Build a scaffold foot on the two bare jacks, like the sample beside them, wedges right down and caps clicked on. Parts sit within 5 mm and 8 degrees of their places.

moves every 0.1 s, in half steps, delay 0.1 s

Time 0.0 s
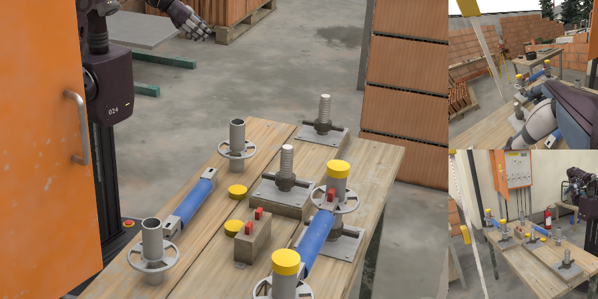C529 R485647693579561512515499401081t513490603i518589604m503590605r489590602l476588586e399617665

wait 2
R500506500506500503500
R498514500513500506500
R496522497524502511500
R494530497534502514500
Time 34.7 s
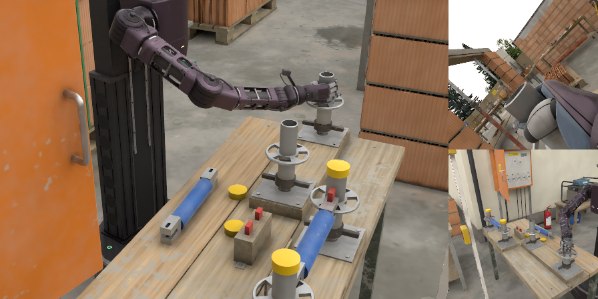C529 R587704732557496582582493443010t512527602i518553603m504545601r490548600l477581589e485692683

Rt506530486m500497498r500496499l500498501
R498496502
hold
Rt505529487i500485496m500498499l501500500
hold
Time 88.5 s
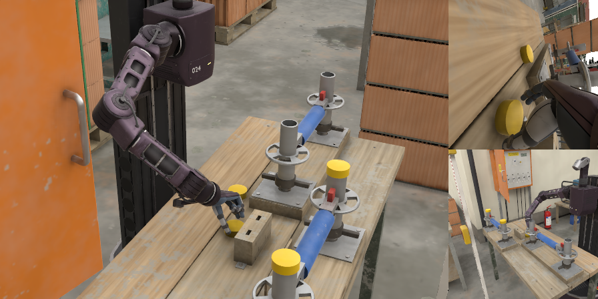C529 R507752597546587480541500591066t513500605i520578605m506579606r492534555l482533550e431672603

R500514502i500501500m500501500r500500501
Rt500497499r500500501l500500501
hold
hold
Rt500511500i500489500m500488500
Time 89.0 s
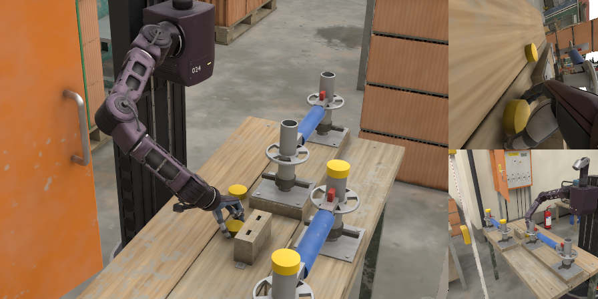C529 R507755597546587480541500591065t513500605i520578606m506579606r492534556l482533550e433674603

Rt500512500
Rt500501500i500501500m500500499
Rt500505500i500501500m500501499r500500499l500500499
Rt500512500i500497500m500497499r500500497l500500498
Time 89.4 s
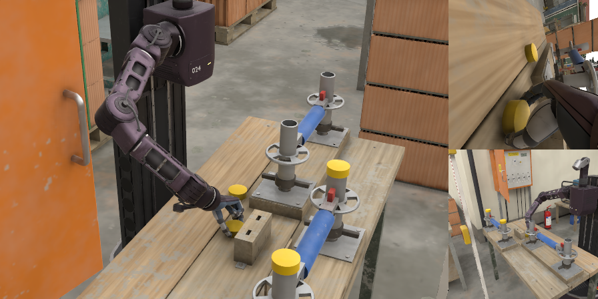C529 R507755597546587480541500591053t513506605i520572606m506571606r492534556l482533550e433674603

Rt501516498i500492499m499493499
Rm499492499l501500498
Rt501514498i499491499m500491499r500500498l501500498
Ri499491500m500491499r500500498
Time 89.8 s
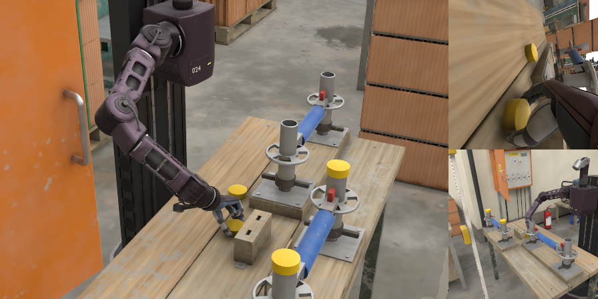C529 R507755597546587480541500591050t513509604i520572605m505572605r492534553l482533548e433674603

Rt501515499r500500498l500500498
Rr500500498l500500498
hold
Ri499493500m500493499r500500498l500500498
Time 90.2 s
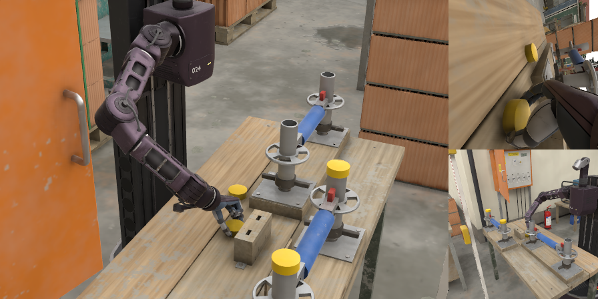C529 R507755597546587480541500591050t513508605i520571605m505571605r492534550l482533545e433674603

R500496502
R500484502
R502468502r500501499l500501499
R501446504
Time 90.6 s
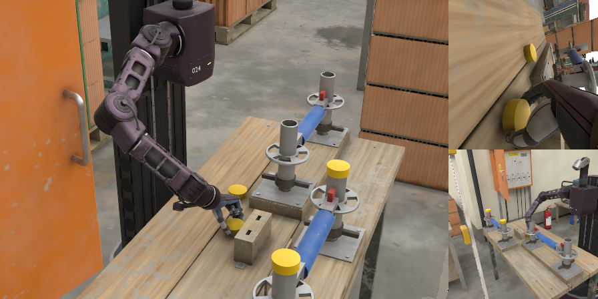C529 R507753597546587480541500591050t513509605i520571606m505571605r492534549l482533544e432674603

R502426511500496500500
R505412529500494500500
R509406550500492500500t500516498r499501499l500501499
R512408565500494500500
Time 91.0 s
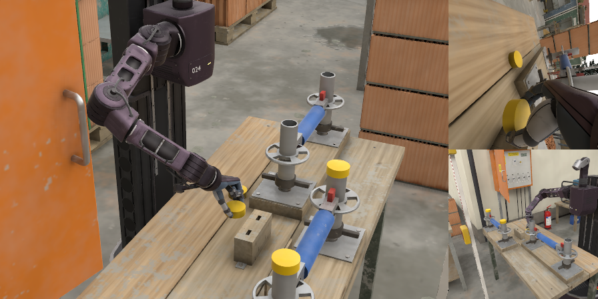C529 R507739601546587481538500592050t513509605i520571606m505571605r492535548l482534543e427667603

R513410572500494500500
R517412572500492498500
R520412569500492498500
R527412564502492500500
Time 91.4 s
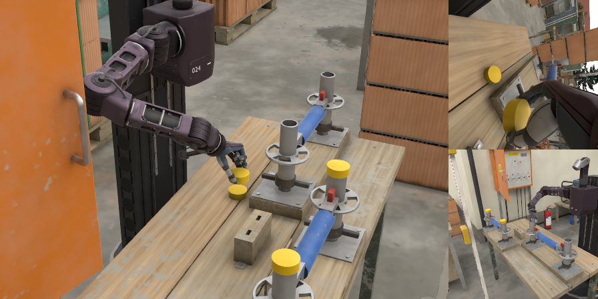C529 R510721614548586483534500594050t512509605i520572606m505571605r491535547l482535542e422661604

R533410561502492500500
R545408553500492500500
R552408546500492500500e550472483
R560412538500492500500
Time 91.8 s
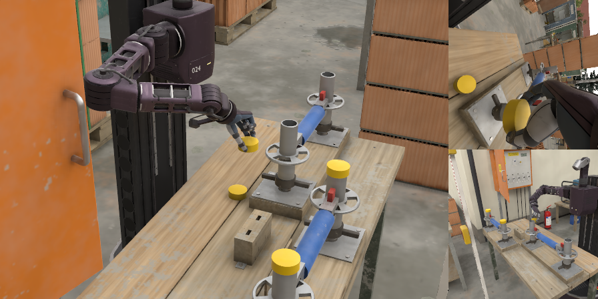C529 R517703626548586485529500596050t512509605i520572606m505571605r491535547l482535542e426657602

R565414532500492500500
R572414528500494500500
R575416522500494500500e583462493
R574426520500492500500e580460498
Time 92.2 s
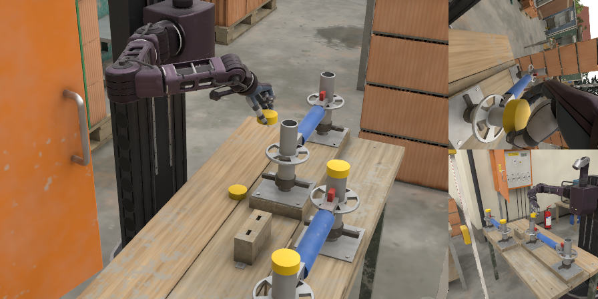C529 R530685632549586487524501597050t512509605i520572606m505571605r491535547l482535542e440651599

R568438519500492498500
R554470516500494498500
R539504511500494498500
R521540506500494500500
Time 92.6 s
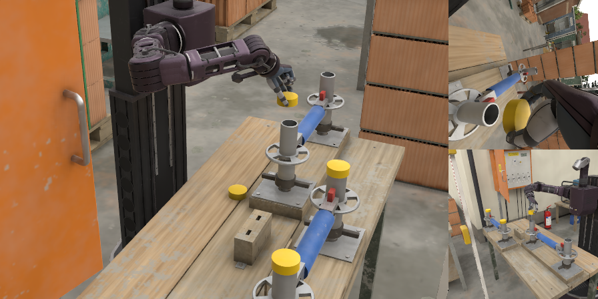C529 R543676635549586490519500598050t512509605i520572606m505571605r491535547l482535542e455645600

R509560504500494500500
R502558502
R499544504
R499524504
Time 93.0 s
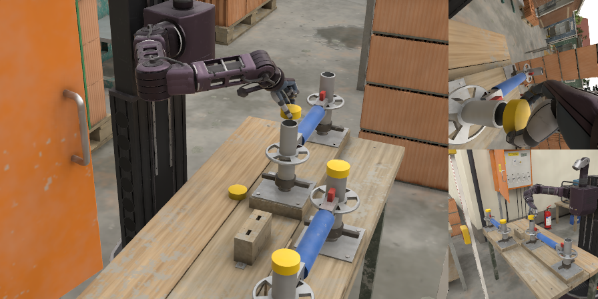C529 R545686635550586492516500599050t512509605i520572606m505571605r491535547l482535542e458649600

hold
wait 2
R500502502
R499506504
R499510504502500502500
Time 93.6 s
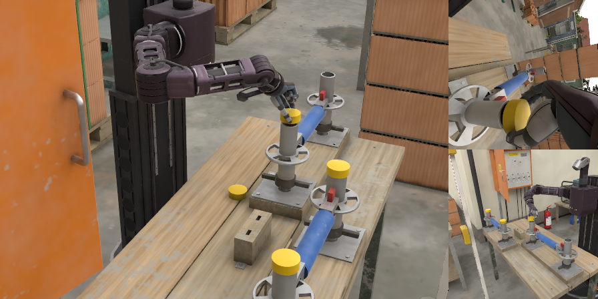C529 R545689635550586492516500599050t512509605i520572606m505571605r491535547l482535542e458651599

R499510504e500498500
R499512504
R499510504
R499512504
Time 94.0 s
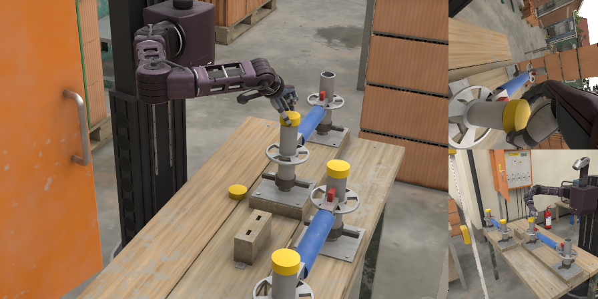C529 R544691636549587492516499599050t512509605i520572606m505571605r491535547l482535542e458651599

R500512502
R500512502
R500510502
R500510502
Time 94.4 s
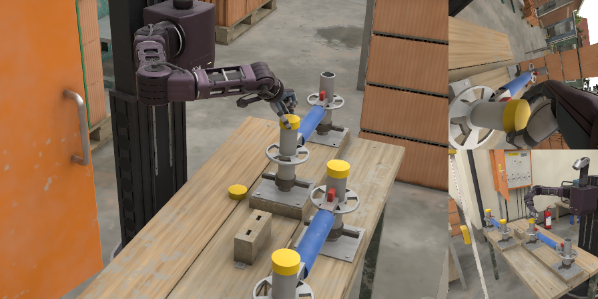C529 R544694636549587493516499599050t512509605i520572606m505571605r491535547l482535542e458652599

R500510502
R502510502
R502506502
hold
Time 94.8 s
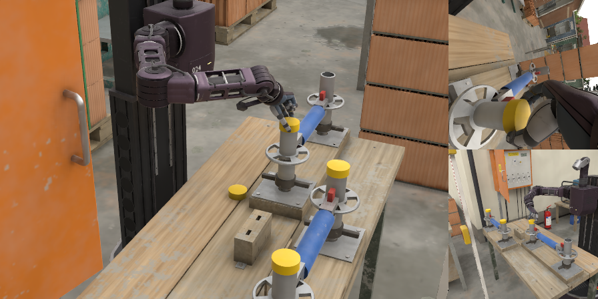C529 R544696636549587492516499599050t512509605i520572606m505571605r491535547l482535542e458654599

hold
Rt503523496i499488499m500488498r500501500l500500501
Rt504531493i499484498m500484497
R499504504t504532492i499483498m500484496
R499510504t503533492i499482498m500483496
R499516504
R500522502
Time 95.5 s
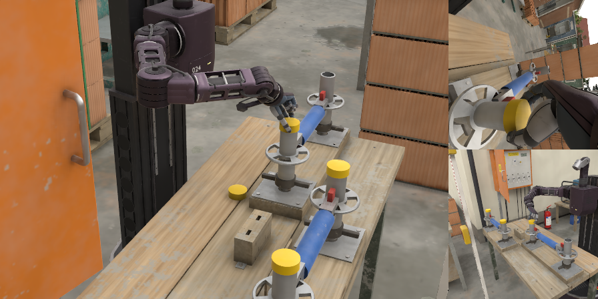C529 R544696636549587492516499599049t511509605i520571605m505571605r491536547l481535543e458654599

R500524502
R500522500t507533492i499484498l500500499
R502516500t506533492
R502506500
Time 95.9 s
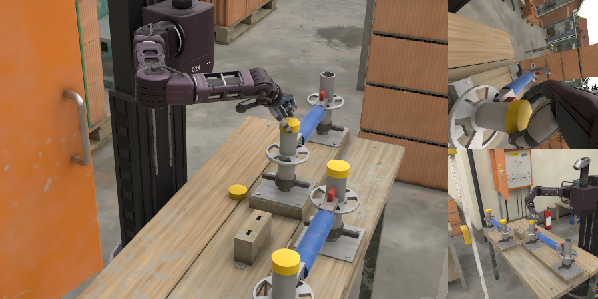C529 R544697636550586492517499599049t509509604i519570605m504570604r491536547l481535543e458655599

R502498500
R502492500
R502490500
hold
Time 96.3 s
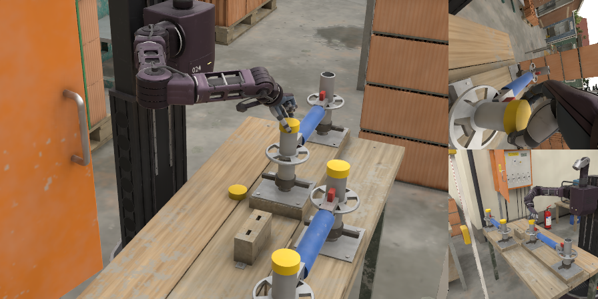C529 R544696636549587493516499599049t510509604i520570605m505570605r491536547l481535542e458654599

hold
hold
R499498504500500500500t502532492i498483498l501500500
hold
hold
hold
R499498504
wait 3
Rt501525495i499487499m499487498
Rt500509500i500496500m500496500
Rt500499500i500501500m500501500
Rt500497500i500503500m500503500
Rt500496500i500505500m500505500
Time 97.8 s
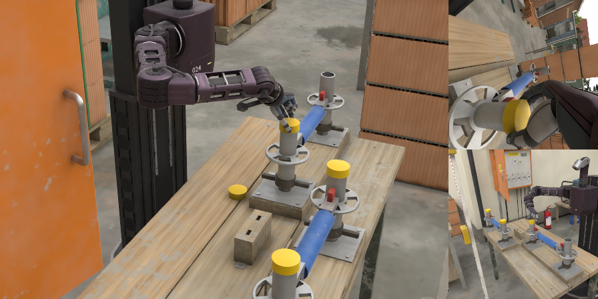C529 R544696636549587493516499599051t511507605i521571606m506571605r491536547l482535542e458654599

R500500502t501484499i500515500m500515500r500498502l500499503
Rt501487499i499510500m500510500r500499503l500499502
Rt501493499r500498506l501498505
R500496502t501500500l500499502
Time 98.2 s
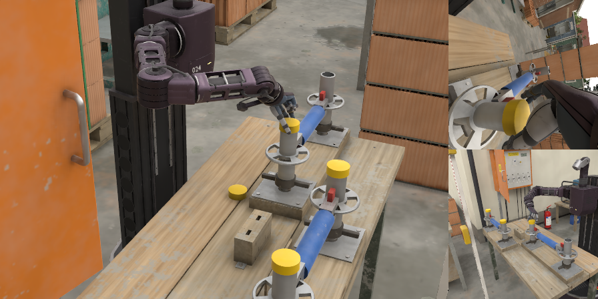C529 R544696636549587493516499599077t512494604i521585606m506584605r491535549l482534544e458654599

R500482502i500502499r500500503
R500462502t500501500r500500502l500500501
R500442502498498500500t500501500r500500502
R497432504498496498500
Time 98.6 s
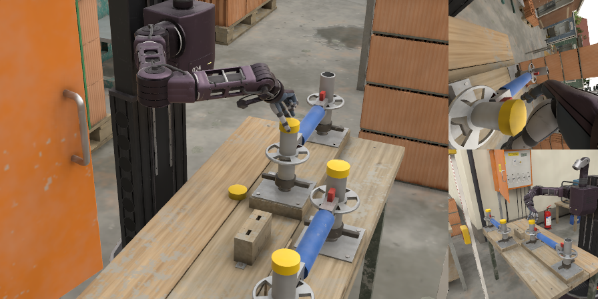C529 R544693636549587493516499599075t513494604i519580607m506584605r492534554l482533547e458653599

R487452506500494498500l500500501
R472484507500494498500l500500501
R451524511500492498500l500500501
R434554514498490498500l501500501e438524497
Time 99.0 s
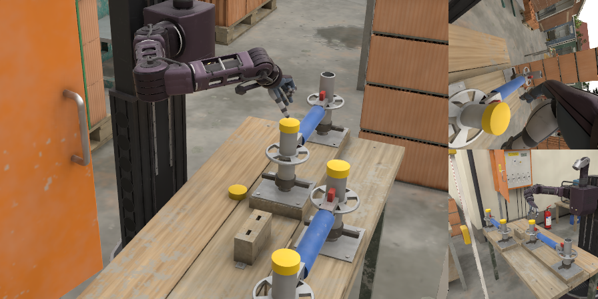C529 R542684636550586494513499599074t513495604i519580607m506584605r492534555l482533548e456650599

R421576518498490498500e427528499
R417584519500490498500l500500501e422530504
R417590519500488498500l500500501
R424592516500488498500
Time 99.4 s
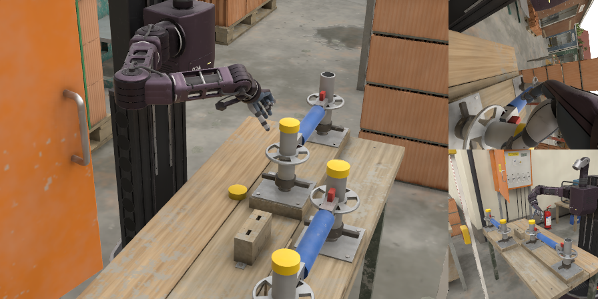C529 R527697639552585497506500600074t513495604i519580607m506584605r492534555l482533549e443655599

R432600516499488496500
R441606513499488496500
R457612510500488498500
R475614505500490498500e503536505
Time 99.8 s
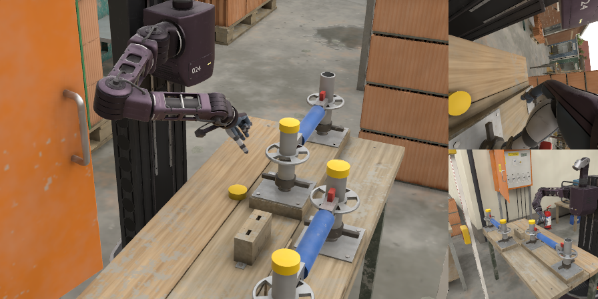C529 R513717642555584501498500600074t513495604i519580607m506584605r492534555l482533550e431663601

R489614504498490498500
R496606501498490498500
R500580502
R500552500
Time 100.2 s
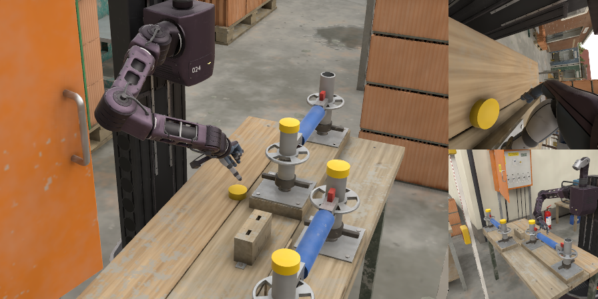C529 R510739642556583505491500600074t513495604i519580607m506584605r492534555l482533550e433671602

R500526502498498500500
hold
R502500502
hold
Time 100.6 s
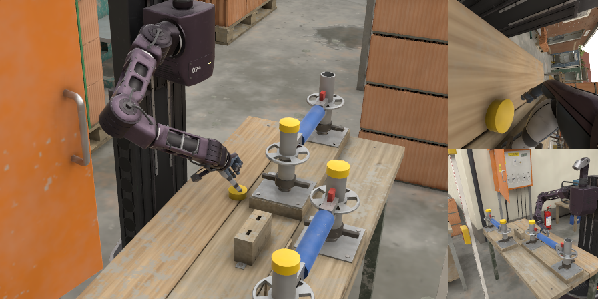C529 R510746642556583506489500599074t513495604i519580607m506584605r492534555l482533550e435675603

hold
R502508502t500505500i500502498m500495500
R502518502502502500500i500502498
R502530502i501502498
R502536500
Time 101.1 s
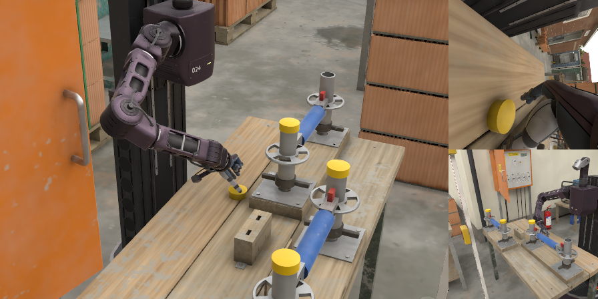C529 R510748642556583506489500599068t513499604i519580607m505580605r492534555l482533550e436676603

R502534500
R502524502i500498499
R500514502
hold
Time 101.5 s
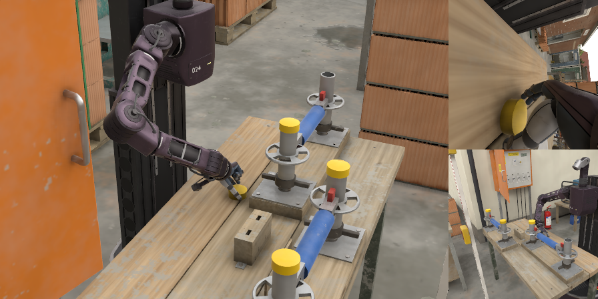C529 R510754642556583506490499599067t513500604i520581605m505579605r492534555l482533550e437680604

hold
hold
Rt500512500i500488500m500488500
hold
Rt500504500i500498500m500499500
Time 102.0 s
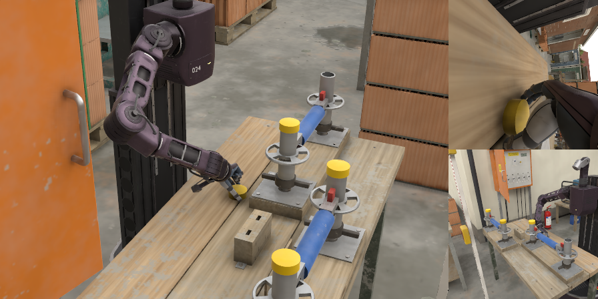C529 R510755642556583506490499599061t513502604i520576605m505576605r492534555l482533550e438681604

Rt500508500i499498500m500500499r500500499l500500499
Rt501514499i499495500m500496499r500500497l501500498
Rt501515499i499492500m500493499
Rt501515498i500489499m500491499l501500498
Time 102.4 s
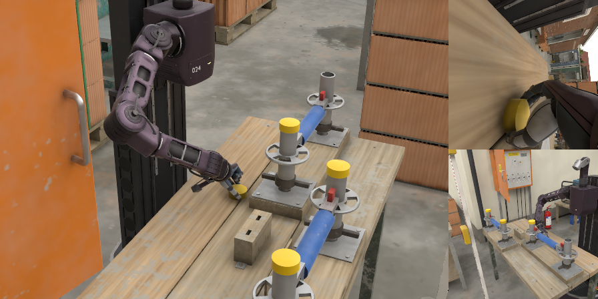C529 R510755642556583506490499599051t513509604i520572605m505572605r492534554l482533549e438680604

Rr500500498l500500498
Rr500500498l500500498
Rt501516498i499491500r500500498l500500498
hold
R502496502m499494499r500500498l500501498
R502484502
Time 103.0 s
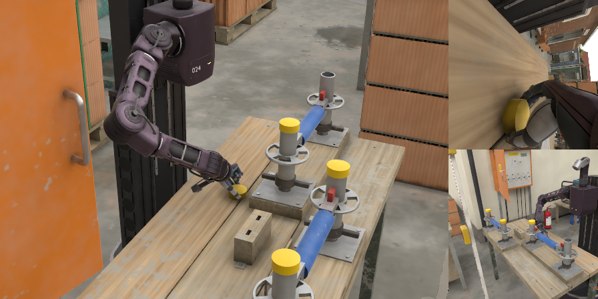C529 R510755642556583506490499599050t513508604i520571605m506571605r492534550l482533545e437680604

R502466502e495476493
R500438502m500493499r500501498l500501499e488460490
R502416502
R514402515
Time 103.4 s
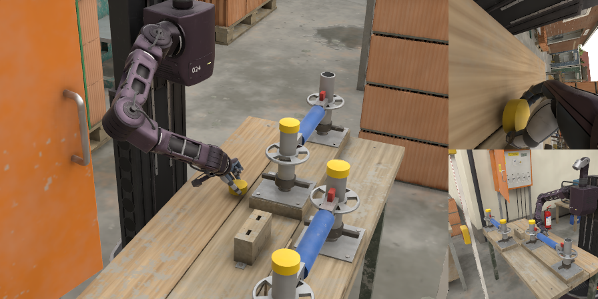C529 R510749642556583506490499599050t513509604i520571605m505571605r492534549l482534544e437676603

R529404532
R547414552
R561428566r500501499l500500499
R569440576e589482490
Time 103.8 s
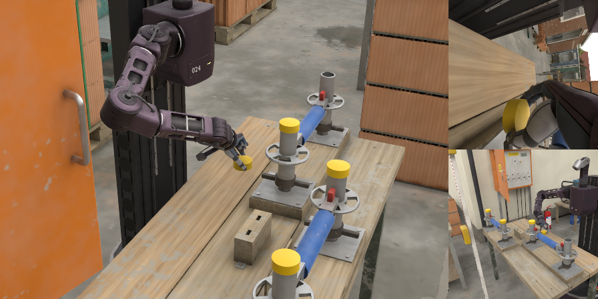C529 R515730648556583506490500599050t513509604i520571605m505571605r492534547l482535543e438669601

R573446581
R574448583500500500500
R572450583
R573450581
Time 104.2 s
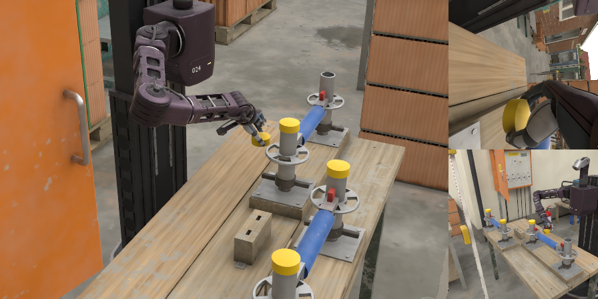C529 R529719663556583506490500599050t513509604i520571605m505571605r492535547l481535542e457666600

R573450581e609472526
R573448581
R573448581
R573450581
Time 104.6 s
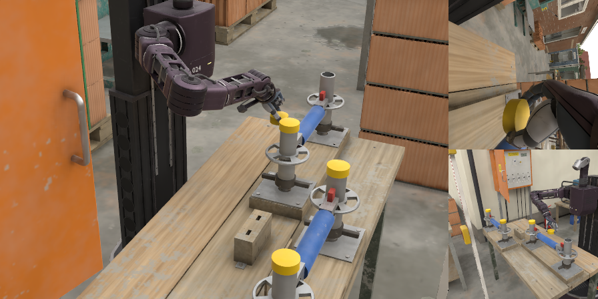C529 R543709679555583506490500599050t513509604i520571605m505571605r492535547l481535542e480661606

R571450580
R573448581e588468561
R573448581e583464570
R573450581
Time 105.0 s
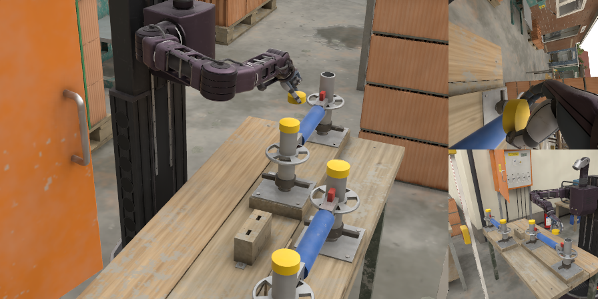C529 R557699695555583506490500599050t513509604i520571605m505571605r492535547l481535542e498655617

R571450580
R571448580
R571450580
R566456573
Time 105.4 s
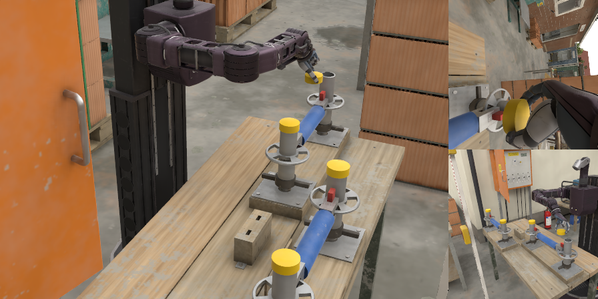C529 R572689711555583506490500599050t513509604i520571605m505571605r492535547l481535542e512650633

R557466565e538482578
R540490546e524494555
R524516527
R510532510
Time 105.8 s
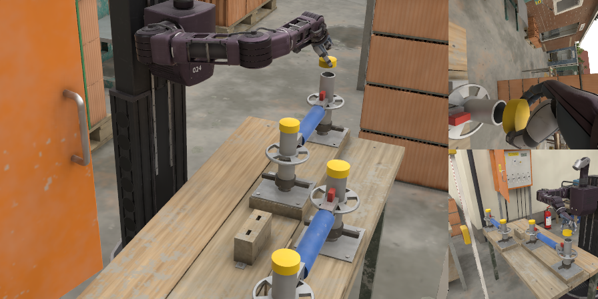C529 R583683724555583506490500599050t513509604i520571605m505571605r492535547l481535542e520647648

R504534503
R498524500
hold
hold
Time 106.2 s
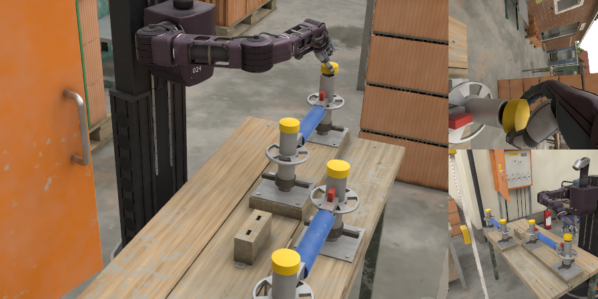C529 R584689725555583506490500599050t513509604i520571605m505571605r492535547l481535542e521651650

Rt500516498r499501500
hold
R500502502500500502500
R497506504499500504500
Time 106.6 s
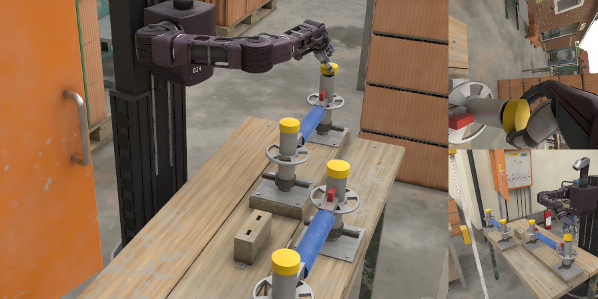C529 R584689725556583506490500599050t512509604i520571605m505571605r491536547l481535542e521651650

R497508504501500504500
R498510502
R498512502500500502500
R498512502
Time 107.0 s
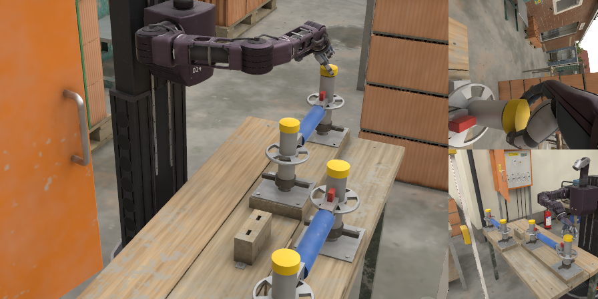C529 R584691725554584506490499599050t512509604i520571605m505571605r491536547l481535542e521653650

R498512502
R500512502
R500512500
R498512500
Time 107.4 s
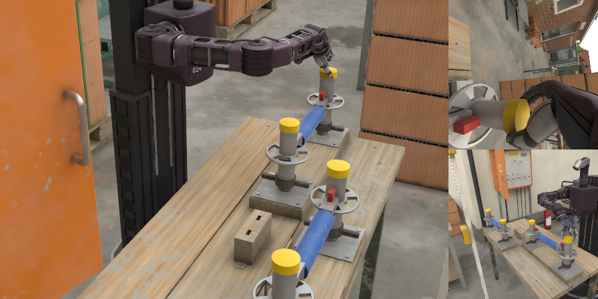C529 R584693725553584506490499599050t512509604i520571605m505571605r491536547l481535542e521654651

R498512502
R498510502
R500508502
hold
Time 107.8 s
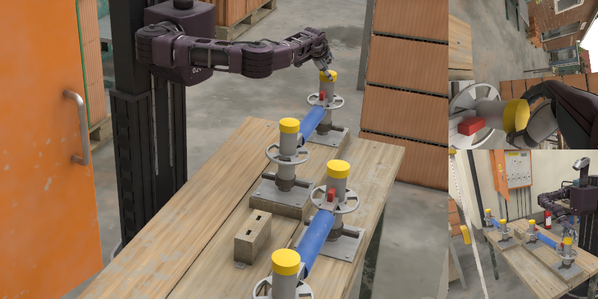C529 R584696725553584506490499599050t512509604i520571605m505571605r491536547l481535542e521655650

hold
Rt502519498i499489499m500492499
Rt503530494i498483498m500487498l500500501
Rt503532493i498482498m500485497
R500508502t504533492i499481497m500485497
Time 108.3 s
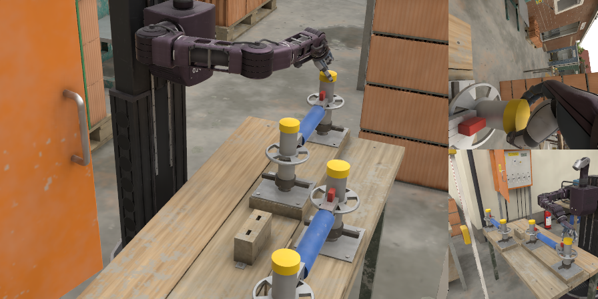C529 R584696725553584506490499599049t512509604i519570605m505570605r491536547l481535543e521656650

R500514502l501500500
R498520500
R500524500
R500522500
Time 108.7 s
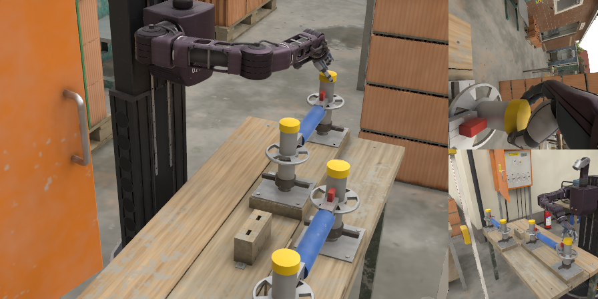C529 R584696725554584507490499599048t510509604i519570605m505570605r491536547l482535543e521656650

hold
R502510500
R502500500
R502496500
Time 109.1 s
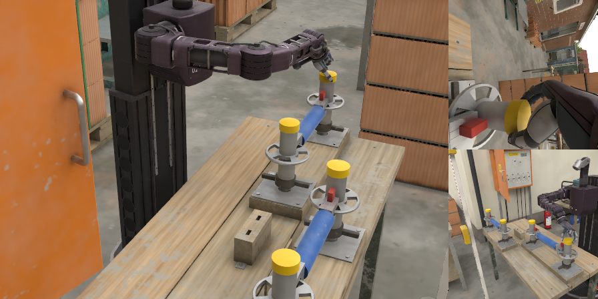C529 R584696726554584507490499599048t510509604i519570605m504570605r491536547l482535543e521657650

R502492500t504534492i499483498m500485497
R500492500
hold
hold
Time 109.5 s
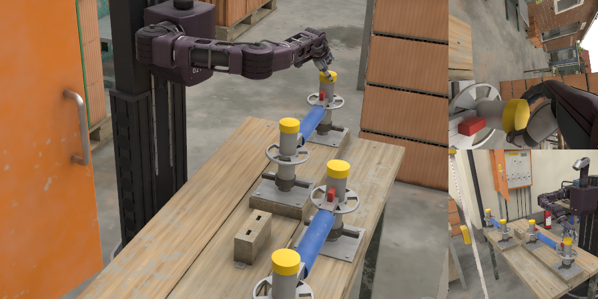C529 R584696725553585506489499599048t512509605i520571605m505570605r491536547l482535543e521656651

R498500502
Rt501533491i498481497m500484496
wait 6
Rt500524496i499487499m500489498
Rt500507500i500496500m500497500
Rt500499500i500501500m500501500
Rt500497500i500503500m500503500
Rt500495499i500505500m500505500
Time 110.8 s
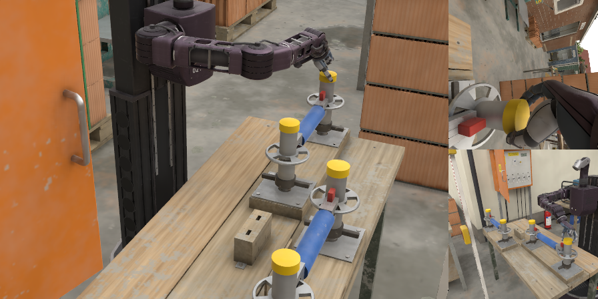C529 R584696726553584506490499599051t512507605i520571605m506571605r491536547l482535543e521656650

Rt500482498i500518498m500518499r500500501l500500502
Rt501482498i500515499m500517500r500498505l500499503
Rt501488499m500511500r500499504l501498505
Rr501499505
